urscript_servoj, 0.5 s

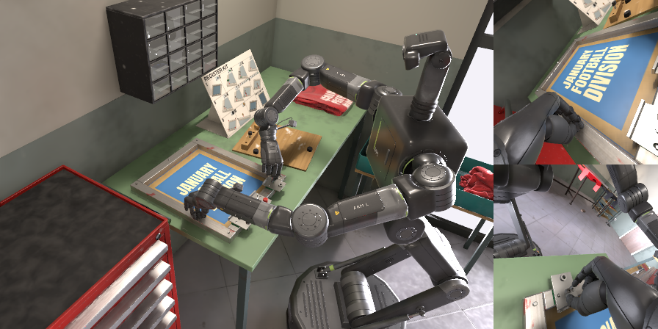R joints 95 50 -111 104 123 -53 -69, 391 -147 77, 0 0 -100, -26 97 0, 7, tips 15 31 125, 15 63 126, 6 44 74, -10 40 66, -21 39 60. L joints 72 12 -67 44 86 -56 -41, 640 45 40, 2 -1 -100, -47 88 -1, 0, tips 13 -48 121, 21 -45 123, 5 -49 124, -12 -51 122, -28 -88 110. Torso joints 286. Base. Camera 515 948 975, -1 -79 -61, -100 -2 5
servoj([1.6654, 0.8707, -1.9320, 1.8073, 2.1543, -0.9176, -1.2045]) # right
rq_move(235) # right
set_thumb([0.015, 0.031, 0.125]) # right
set_index([0.015, 0.063, 0.126]) # right
set_middle([0.006, 0.044, 0.074]) # right
set_ring([-0.010, 0.040, 0.066]) # right
set_little([-0.021, 0.039, 0.060]) # right
servoj([1.2515, 0.2126, -1.1742, 0.7704, 1.5064, -0.9844, -0.7147]) # left
rq_move(255) # left
set_thumb([0.013, -0.048, 0.121]) # left
set_index([0.021, -0.045, 0.123]) # left
set_middle([0.005, -0.049, 0.124]) # left
set_ring([-0.012, -0.051, 0.122]) # left
set_little([-0.028, -0.088, 0.110]) # left
set_torso([0.286])
set_base([0.000, 0.000, 0.0000])

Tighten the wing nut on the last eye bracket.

servoj([1.6144, 0.6464, -1.8808, 1.5563, 2.2322, -1.3721, -1.8225]) # right
rq_move(237) # right
set_thumb([0.015, 0.031, 0.124]) # right
set_index([0.015, 0.063, 0.125]) # right
set_middle([0.006, 0.043, 0.074]) # right
set_little([-0.021, 0.039, 0.059]) # right
servoj([1.2355, 0.2037, -1.1787, 0.7475, 1.5070, -0.9800, -0.7328]) # left
rq_move(253) # left
set_thumb([0.021, -0.082, 0.098]) # left
set_index([0.019, -0.027, 0.113]) # left
set_middle([0.005, -0.038, 0.118]) # left
set_little([-0.027, -0.087, 0.110]) # left
set_torso([0.283])
set_base([0.000, 0.000, 0.0001])
